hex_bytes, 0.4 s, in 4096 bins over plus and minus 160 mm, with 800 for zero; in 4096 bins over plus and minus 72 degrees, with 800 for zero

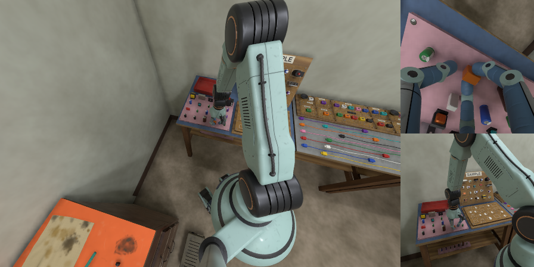R 99 710 479, 0 100 0, -97 0 25, 21, tips 0 -24 146, 14 8 148, -14 8 148. Base. Head -32 61. Camera 728, 0 87 48, 100 0 0

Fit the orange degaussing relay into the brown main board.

7AA72E671800800800F4A8008008007F27FA7FB800800800800800800800800
